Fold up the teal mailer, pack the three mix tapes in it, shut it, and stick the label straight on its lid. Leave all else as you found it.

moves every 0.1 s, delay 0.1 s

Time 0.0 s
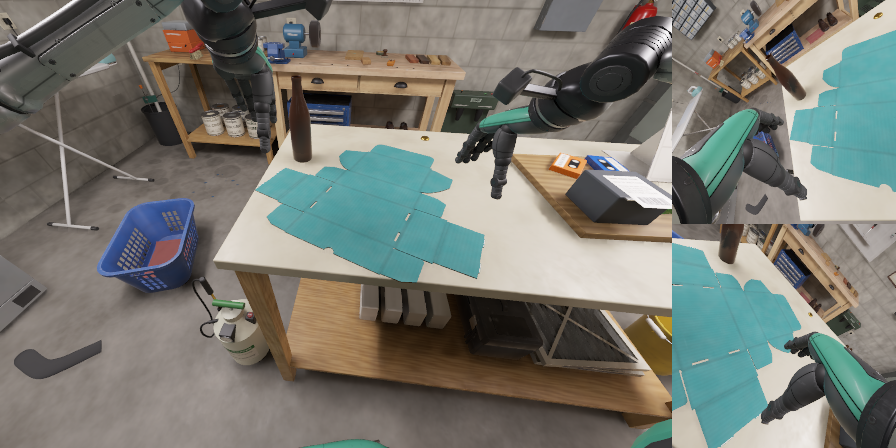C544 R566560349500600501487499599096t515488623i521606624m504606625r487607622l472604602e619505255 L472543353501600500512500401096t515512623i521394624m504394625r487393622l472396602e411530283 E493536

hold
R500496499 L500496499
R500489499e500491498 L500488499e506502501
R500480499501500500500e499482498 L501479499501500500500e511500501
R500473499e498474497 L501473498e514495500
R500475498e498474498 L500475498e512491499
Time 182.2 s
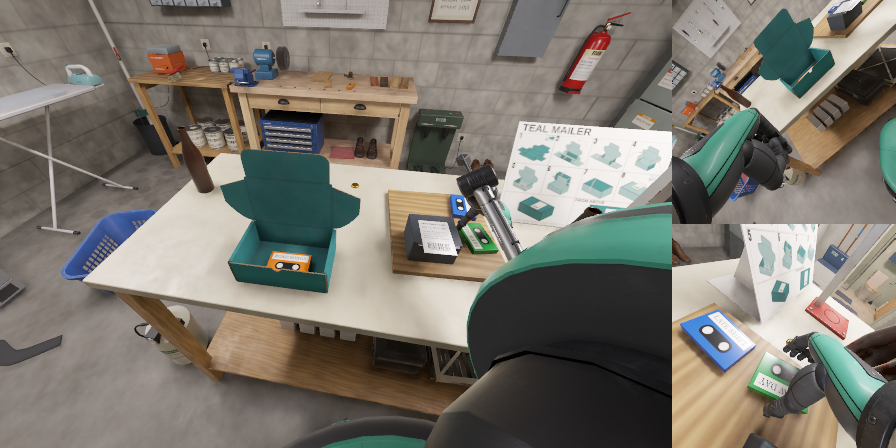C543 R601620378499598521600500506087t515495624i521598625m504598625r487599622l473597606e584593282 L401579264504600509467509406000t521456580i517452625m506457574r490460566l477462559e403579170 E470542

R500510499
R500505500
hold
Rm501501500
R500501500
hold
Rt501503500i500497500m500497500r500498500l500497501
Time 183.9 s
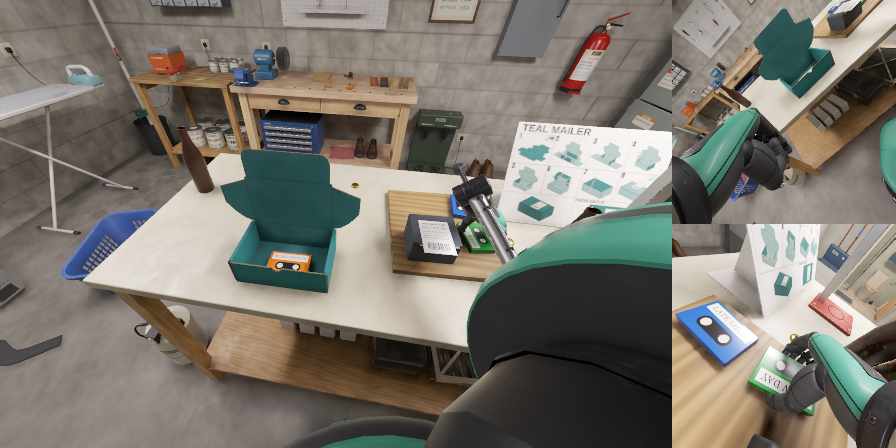C543 R601625378499598521600500506064t516509625i521588626m504588625r487587621l473589609e584594282 L402579264504600509467510406000t521456580i517452625m506457574r490460566l477462559e403579171 E470542

Rl500498500
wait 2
R499493500
R499484500t500536493l500498500
R498470501501498500500
R496461500501495500500
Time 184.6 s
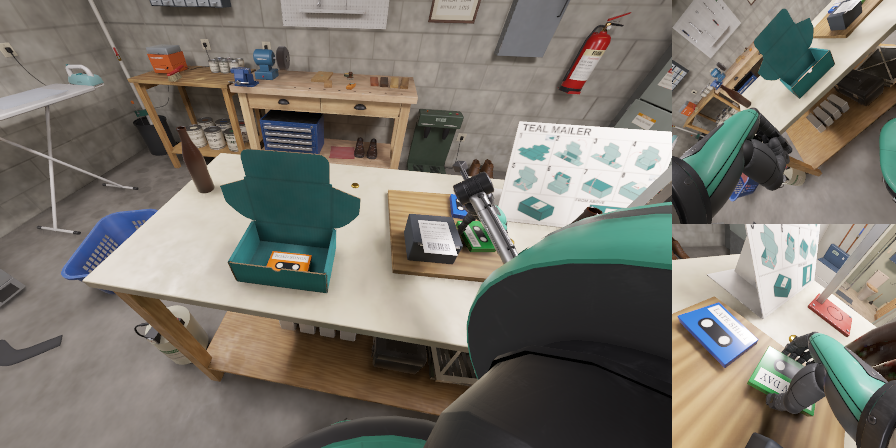C543 R601622378499598521600500506064t516508625i521587626m504587625r488587622l473586609e584593282 L401579264504600509467509406000t521456580i517452625m506457574r490460566l477462559e403579171 E470542

R491459499501489500500e511492501
R486462499501484499500t500535493m500490499l500498500e512492498
R484464499501481499500e511493496
R483464500502481499500t499534494i499479498e509494498
R483464499502481500500t499535493l500497501e509494499
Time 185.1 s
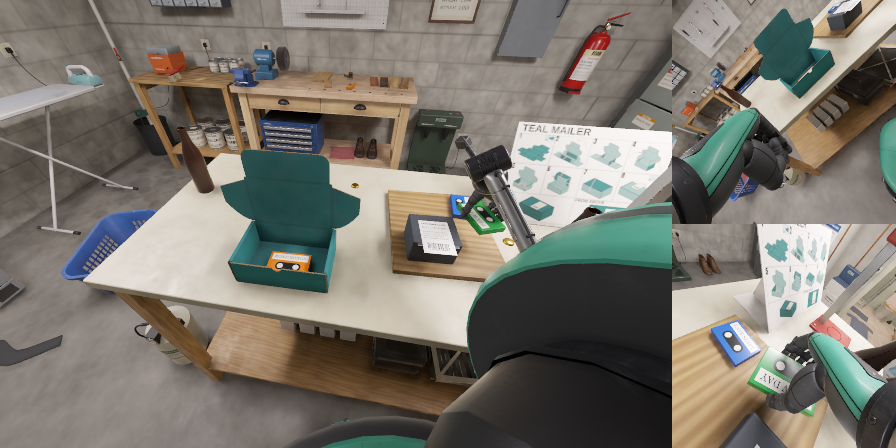C543 R596603377495597522596498527064t516508625i521587626m504587625r488586622l473586609e588590282 L401579264504600509467509406000t521456580i517452625m506457574r490460566l477462559e403579171 E470542

R482465499502480500500
R483464499502480500500
R483465499502481499500i500479498l501499500
R483464500502481499500
R481466499502481499500
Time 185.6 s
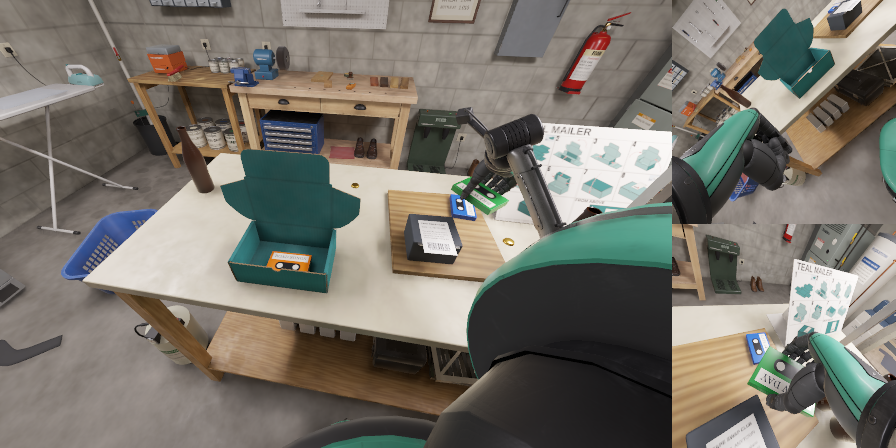C543 R586585377489597523582496558064t516508625i520587625m504587625r487586622l472585609e592587282 L401579264504600509467509406000t521456580i517452625m506457574r490460566l477462559e403579171 E470542

R476472496501482500500
R468479491501483500500e502496504
R458488486501484501500e500499501
R452494483501485501500
R449498481500485501500
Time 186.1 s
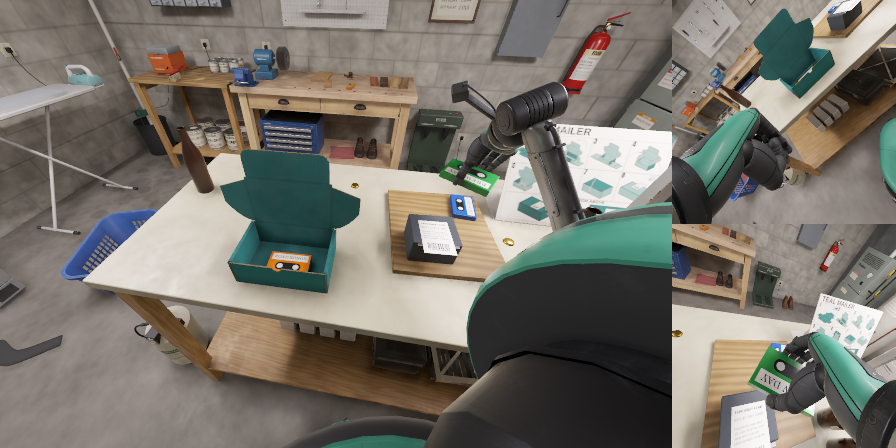C543 R571572373483596521560493580064t515508625i521587625m504587625r487586622l473586609e593584285 L401579264503600509467509406000t521456580i517452625m506457574r490460566l477462559e403579170 E470542

R448498481500485501500
R448498481500486501500
R448498482501486501500
R448498482501485501500e496498510
R448498481500485501500
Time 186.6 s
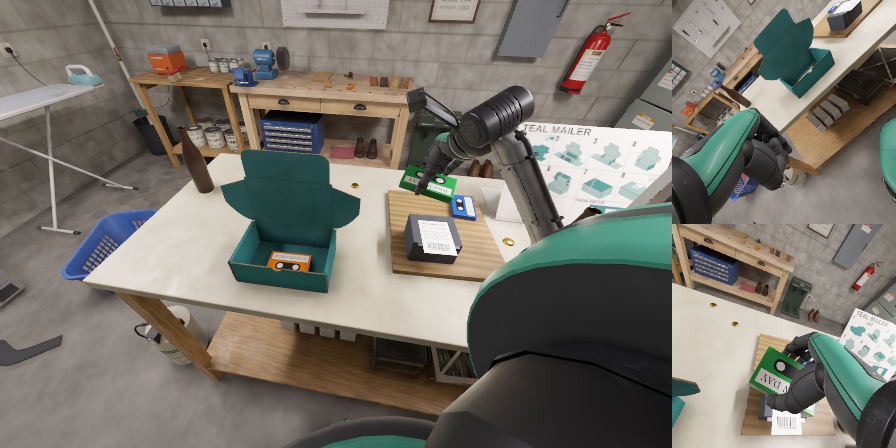C543 R545571364478596517538492592064t515508625i521587625m504587625r487586622l473586609e590586288 L402579264504600509467509406000t521456580i517452625m506457574r490460566l477462559e403579171 E470542

R448498481500486501500
R448498482501486501500
R447498482501485502500
R447497482500485502500
R447497482500485501500
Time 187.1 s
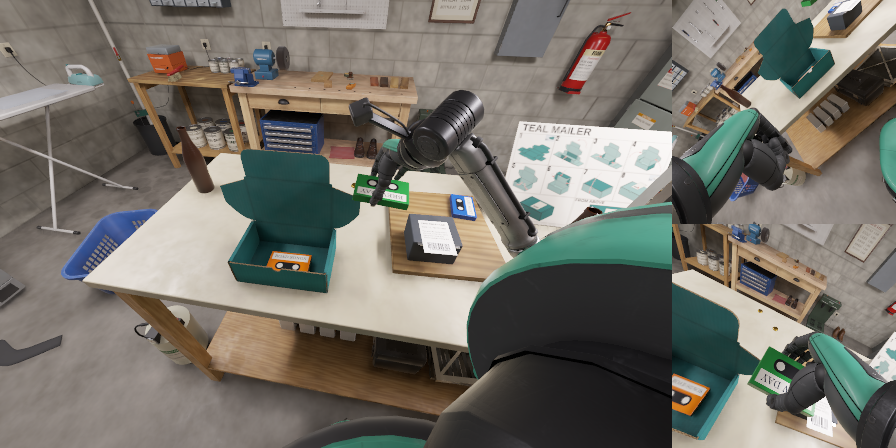C543 R518571354473596512513491599064t515508625i521587625m504587625r487586622l473586609e586584296 L402579264503600509467509406000t521456580i517452625m506457574r490460566l477462559e403579171 E470542

R448498482501486501500
R448498482501486501500
R448498482500486501500
R448500483500487501500
R452505487500490501500t499534493i500480498l500498501
